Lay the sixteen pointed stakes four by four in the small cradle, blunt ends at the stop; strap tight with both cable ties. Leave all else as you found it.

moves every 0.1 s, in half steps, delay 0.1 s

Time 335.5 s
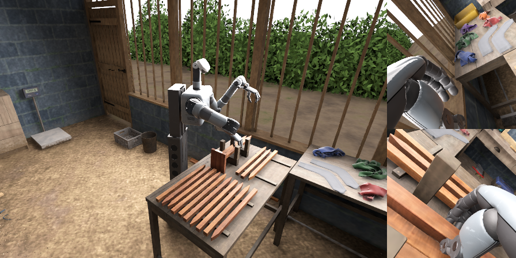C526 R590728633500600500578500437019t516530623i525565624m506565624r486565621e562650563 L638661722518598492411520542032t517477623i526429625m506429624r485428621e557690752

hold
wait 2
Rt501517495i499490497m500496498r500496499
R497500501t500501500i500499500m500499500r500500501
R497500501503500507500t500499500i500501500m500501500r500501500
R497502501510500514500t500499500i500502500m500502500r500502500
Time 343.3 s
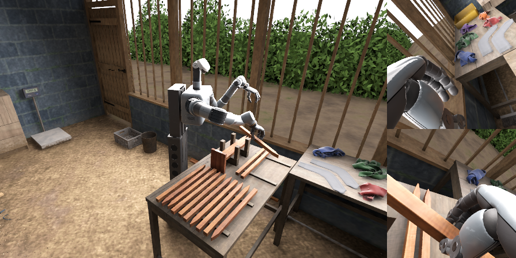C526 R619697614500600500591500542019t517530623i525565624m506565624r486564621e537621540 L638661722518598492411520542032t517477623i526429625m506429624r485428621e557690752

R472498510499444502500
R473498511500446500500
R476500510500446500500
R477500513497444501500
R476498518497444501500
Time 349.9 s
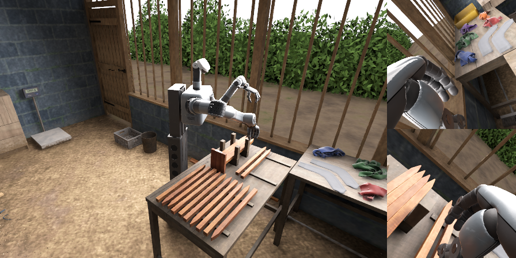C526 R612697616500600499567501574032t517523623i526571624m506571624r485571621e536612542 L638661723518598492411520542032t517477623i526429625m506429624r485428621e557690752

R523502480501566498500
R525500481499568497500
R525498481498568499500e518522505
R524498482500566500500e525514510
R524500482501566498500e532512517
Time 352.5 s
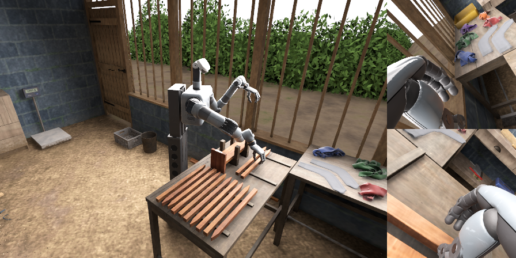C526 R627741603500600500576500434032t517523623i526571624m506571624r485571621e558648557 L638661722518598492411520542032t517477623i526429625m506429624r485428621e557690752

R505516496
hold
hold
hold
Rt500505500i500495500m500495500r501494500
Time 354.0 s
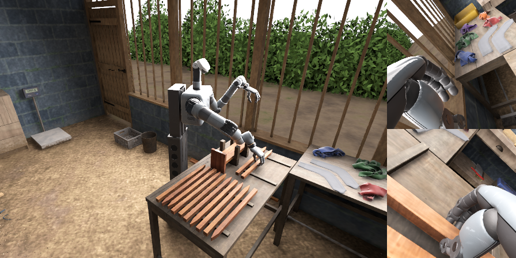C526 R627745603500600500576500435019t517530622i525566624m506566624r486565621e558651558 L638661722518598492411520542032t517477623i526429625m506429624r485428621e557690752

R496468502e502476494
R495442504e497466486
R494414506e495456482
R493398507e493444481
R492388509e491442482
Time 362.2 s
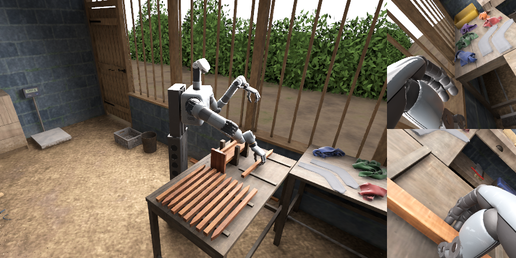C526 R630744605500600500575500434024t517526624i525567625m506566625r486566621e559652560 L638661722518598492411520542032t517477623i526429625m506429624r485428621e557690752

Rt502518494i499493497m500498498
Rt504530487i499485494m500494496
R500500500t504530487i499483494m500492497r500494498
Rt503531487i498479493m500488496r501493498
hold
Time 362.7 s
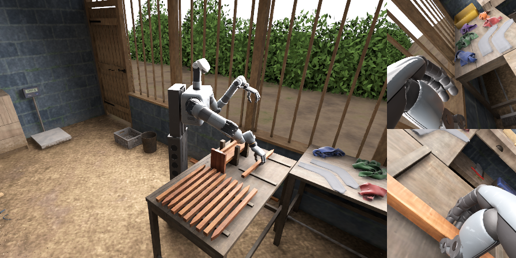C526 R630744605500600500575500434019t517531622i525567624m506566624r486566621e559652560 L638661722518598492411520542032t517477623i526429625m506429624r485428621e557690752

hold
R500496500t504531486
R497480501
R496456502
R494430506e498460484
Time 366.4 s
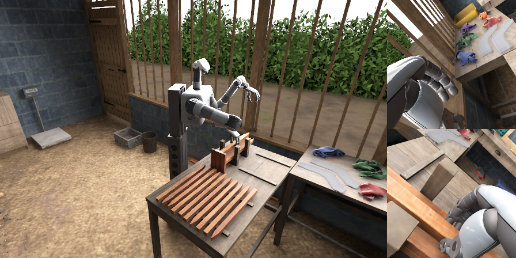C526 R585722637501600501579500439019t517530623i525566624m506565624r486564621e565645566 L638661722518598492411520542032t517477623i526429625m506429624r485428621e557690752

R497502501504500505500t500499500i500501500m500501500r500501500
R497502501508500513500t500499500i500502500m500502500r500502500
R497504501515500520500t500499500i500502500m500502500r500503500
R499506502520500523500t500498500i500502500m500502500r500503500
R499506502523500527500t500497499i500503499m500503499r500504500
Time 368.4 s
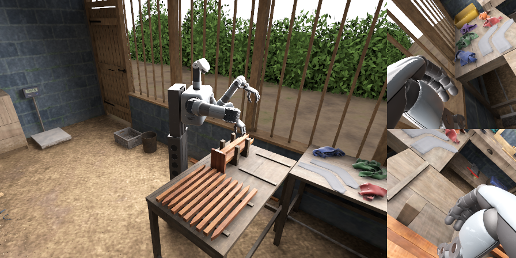C526 R593697630499600501576502435031t517523624i526570625m506571624r485570621e560628558 L638661723518598492411520542032t517477623i526429625m506429624r485428621e557690752

R541492457
R527496470
R514498486
hold
hold
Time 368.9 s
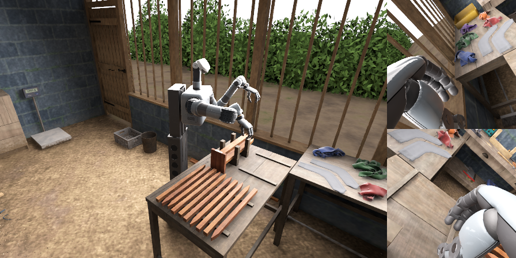C526 R602695619500600500575500434031t517523624i526570625m506571624r485570621e554626551 L638661722518598492411520542032t517477623i526429625m506429624r485428621e557690752

hold
B500500503
B500500514
B500500529
L499500504 B500500544
B500500555
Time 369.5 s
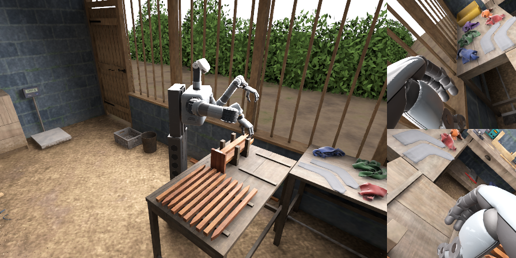C526 R604695623500600500578500437031t517523624i526570625m506571624r485570621e559626554 L635661727518598493410520539032t517477623i526429625m506429624r485428621e554690754

R499498504 B500500564
L498500503 B500500571
R499500502 B500500574
B500500573
B500500570
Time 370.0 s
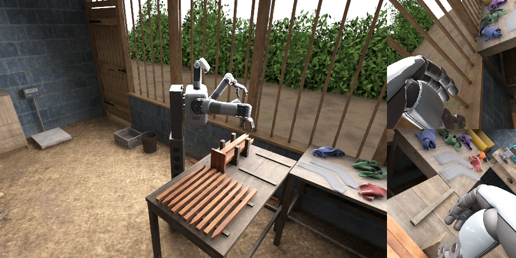C526 R610694650500600500591500458031t517523624i526570625m506571624r485570621e583626572 L615661760520598497403520516032t517477623i526429625m506429624r485428621e530690765

B500500563
B500500553
L501498496 B500500541
B500500528
R501500496 L502500497 B500500513
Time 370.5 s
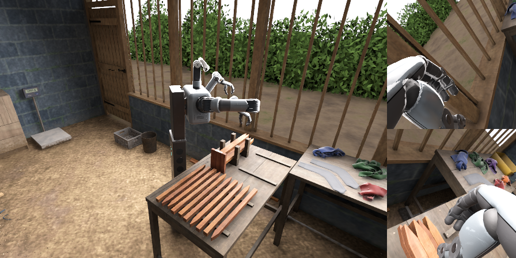C526 R610695676500600499598500479031t517523624i526570625m506571624r485570621e601626594 L591661784520598501402520494032t517477623i526429625m506429624r485428621e506690769

R502500494 L502500497 B495500503
L502500497 B486500498
R497498498 B481500499
B486500499
B495500497
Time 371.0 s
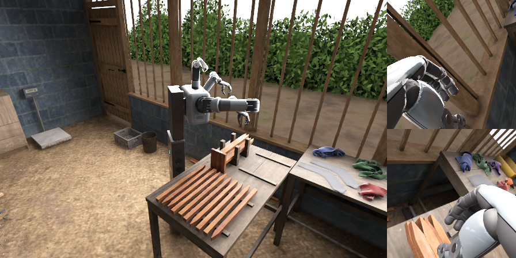C526 R606695677500600500598500481031t517523624i526570625m506571624r485570621e598626594 L584661784519598502402520492032t517477623i526429625m506429624r485428621e499690768

B500500488
B501500476
R508504498 L511502498 B501500462
R497498493 B500500452
Re499492497 B499500443
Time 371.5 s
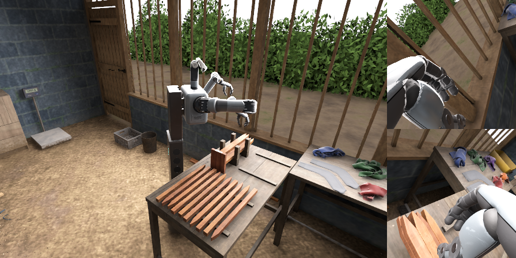C526 R606695670500600499597500475031t517523624i526570625m506571624r485570621e592626587 L591662778520598500402520498032t517477623i526429625m506429624r485428621e505690767

B500500436
L503502499 B500500429
R503502499 B500500425
B500500423
B500500422
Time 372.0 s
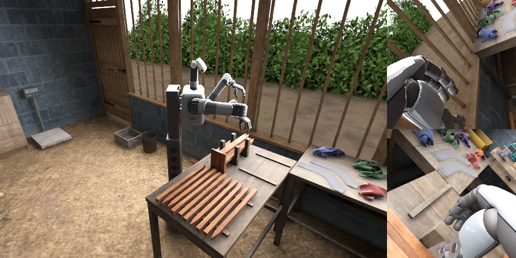C526 R603695641500600500588500452031t517523624i526570625m506571624r485570621e571625565 L616661750519598496404520522032t517477623i526429625m506429624r485428621e531690761

B500500423
B500500427
R502500501 B500500432
B500500440
B500500449
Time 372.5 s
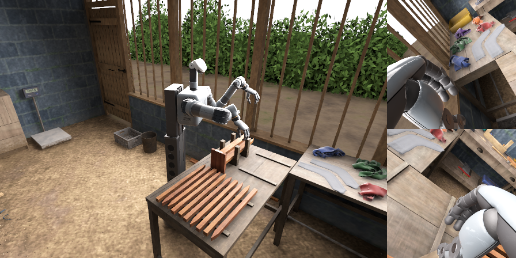C526 R593695610500600500571500429031t517523624i526570625m506571624r485570621e541625546 L636661711517598491414520548032t517477623i526429625m506429624r485428621e557690746

B500500459
L498498503 B500500469
R501500503 B500500481
R502500504 B500500493
L501502506
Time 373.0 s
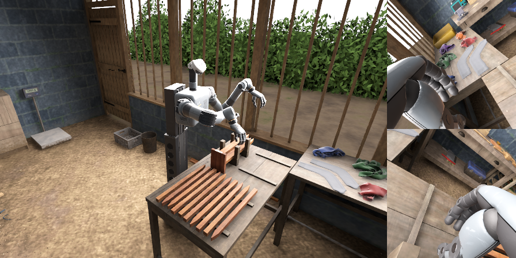C526 R585695596500600500560500420031t517523624i526570625m506571624r485570621e523625540 L641661689516598488422520560032t517477623i526429625m506429624r485428621e569690735

hold
L499500502
hold
hold
hold
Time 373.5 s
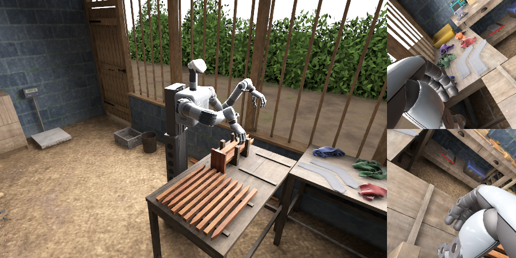C526 R585694596500600500560500420031t517523624i526570625m506571624r485570621e524625540 L641661690516598488422520560032t517477623i526429625m506429624r485428621e568690735

hold
R505506479500498500500t500499500i500501500m500501500r500501500
R511514452500494500500
R515524424500490500500i500501500
R521532404500486500500i500501500r500501500
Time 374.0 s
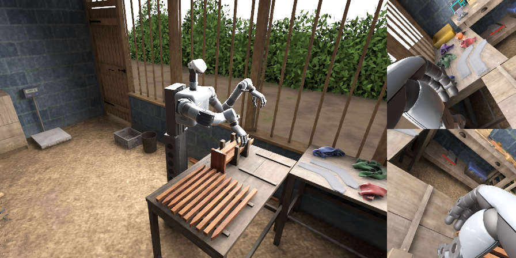C526 R587697590500600500562500422032t517522624i526571625m506571624r485571621e520625538 L641661690516598488422520560032t517477623i526429625m506429624r485428621e568690735

R525536391500486500500e434498473
R525536387501486498500e438500480
R519534385499486497500e439502483
R513536381498486499500e442504485
R501534380500488500500e447500489
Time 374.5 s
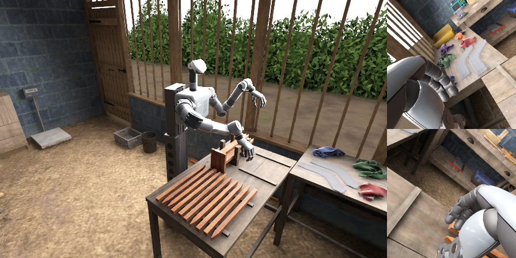C526 R593706560500600500572500431033t517522624i526572625m506572624r485572621e503626532 L641661690516598488422520560032t517477623i526429625m506429624r485428621e569691735

R487532380500492500500e446498490
R471528382e442498493
R460526387e447498496
R457526389e449496497
R454526389e457496500
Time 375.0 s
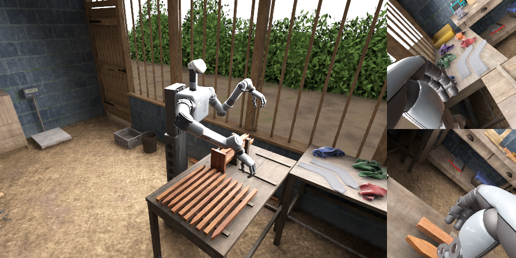C526 R587715528499600500576500434033t517522624i526572625m506572624r485572621e489626530 L641661690516598488422520560032t517477623i526429625m506429624r485428621e569691735

R453526387e466496501
R455524388
R454528389
R455536395
R462550409
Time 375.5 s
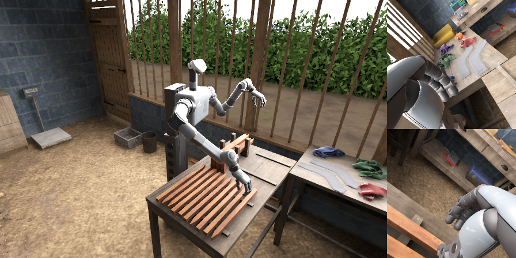C526 R574723497500600500575501434033t517522624i526572625m506572624r485572621e481626530 L641661690516598488422520560032t517477623i526429625m506429624r485428621e569690735

R472562431
R485560461
R496548485
R499528497
hold
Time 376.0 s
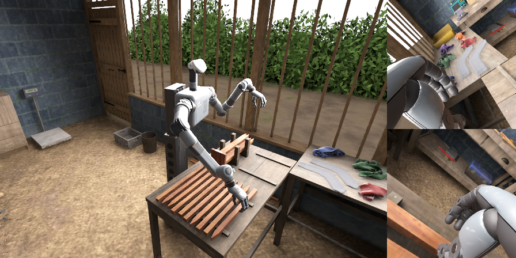C526 R569737484500600501575501434033t517522624i526572625m506572624r485572621e484635529 L641661690516598488422520560032t517477623i526429625m506429624r485428621e569690735

hold
hold
R496516502
R495532504
R496536502
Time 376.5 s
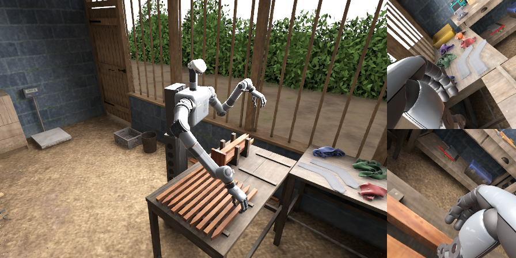C526 R568740485500600500575500434033t517522624i526572625m506572624r485572621e484637529 L641661690516598488422520560032t517477623i526429625m506429624r485428621e569690735

R500528500
R502516501
R500504500
hold
hold
Rt500503500i500497500m500498500r500497500
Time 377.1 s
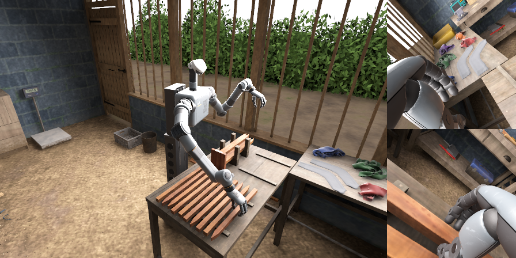C526 R568745485500600500575500434033t517522623i526572625m506572624r485572621e485642529 L641661690516598488422520560032t517477623i526429625m506429624r485428621e569690735

Rt500508500i499491500m500492500r501491500
R500500500t500506500i499494500m500494501r501494500
Rt500508498i500497499m500500499
Rt502519493i499492496m500499498
Rt503531487i499485494m500495497r500496499
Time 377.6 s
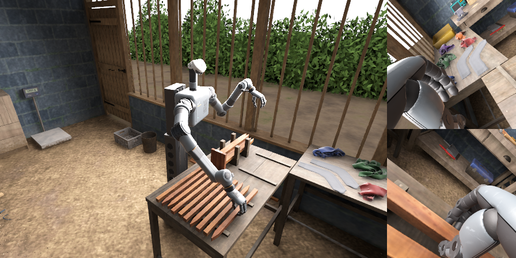C526 R568745485500600500575500434022t517528623i525566625m506567624r486566621e485642529 L641661690516598488422520560032t517477623i526429625m506429624r485428621e569690735

Rt504530487i499482493m500493497r501493498
Rt504530488i498479493m500490497
hold
Rr501493498
R500494500t503531487
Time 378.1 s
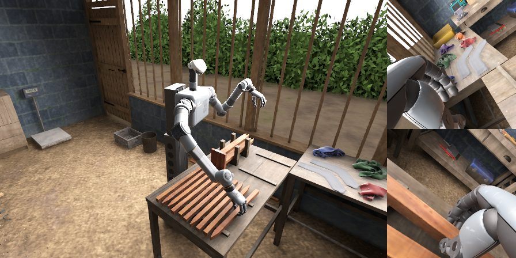C526 R568745485500600500575500434019t517530623i525566624m506566623r486565621e485642529 L641661690516598488422520560032t517477623i526429625m506429624r485428621e569690735

R499476502
R498452506e493458496
R501424520500494500500
R500404539500488500500
R497400558500482500500
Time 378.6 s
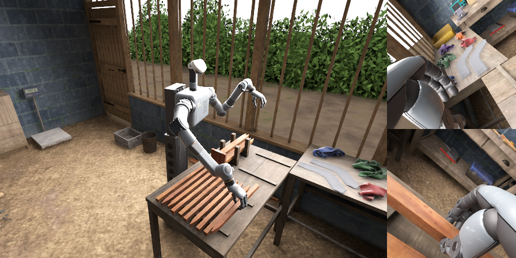C526 R569733488500600500577500436019t517530623i525566624m506566623r486565621e482633529 L641661690516598488422520560032t517477623i526429625m506429624r485428621e569690735

R498404575500478500500
R497410583500476500500
R498412585502474501500
R502416590502468501500
R509422595500462500500
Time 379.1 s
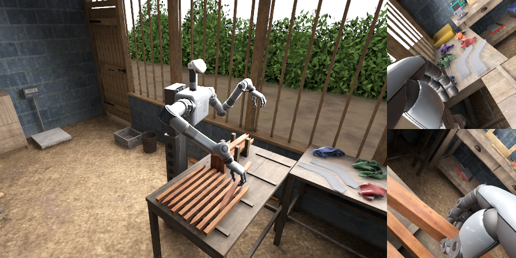C526 R568708508500600500589500454019t517530623i525566624m506566623r486565621e468618533 L641661690516598488422520560032t517477623i526429625m506429624r485428621e569690735

R517442596500454500500
R525466596501446503500
R532484592501442503500
R534496586500442500500e537490491
R535498584500442500500
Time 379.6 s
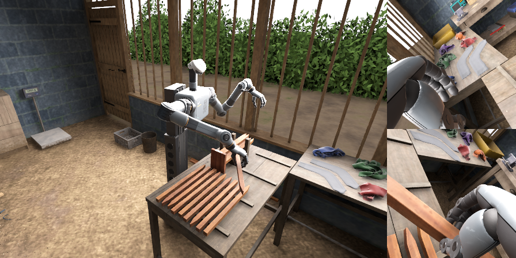C526 R574697534500600500600500500019t517530623i525566624m506566623r486565621e466614535 L641661690516598488422520560032t517477623i526429625m506429624r485428621e569690735

R534498583500444500500
R532498584500444500500
R532498584500442500500
R531500583500442500500
R532500582500444500500e573504499
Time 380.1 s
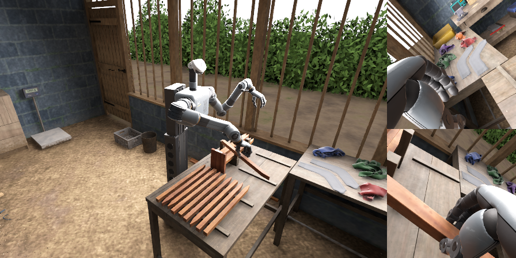C526 R582697557500600500585500552019t517530623i525566624m506566623r486565621e480613532 L641661690516598488422520560032t517477623i526429625m506429624r485428621e568690735

R530498581500444500500
R527498581500442500500
R520500578500442500500
R516500573500444500500
R514498572500444500500e568516514
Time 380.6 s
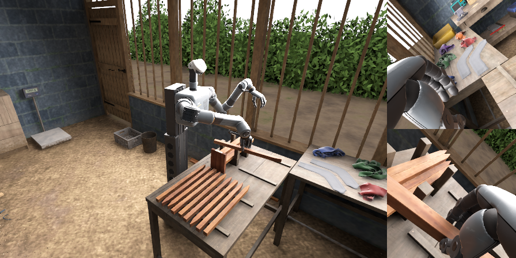C526 R589697578500600500546500589019t517530623i525566624m506566623r486565621e500616532 L641661690516598488422520560032t517477623i526429625m506429624r485428621e569690735

R513498571500444500500e573516520
R513498571500442500500r501493497e573518525
R511500570500444500500e574520530
R510500572500444500500e570518535
R510498572500444500500
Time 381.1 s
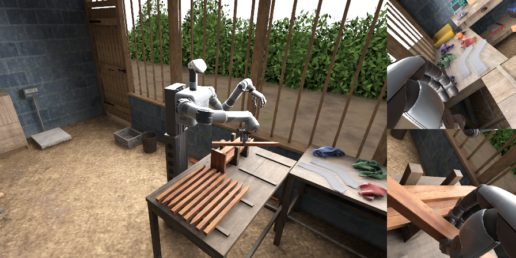C526 R593697598500600500494500600019t517530623i525566624m506565623r486564621e519622538 L641661690516598488422520560032t517477623i526429625m506429624r485428621e568690735

R511498573500444500500
R510500572498444499500
R506500574498444499500e567510562
R500502575500444500500e562510566
R489518577500448500500e554520563
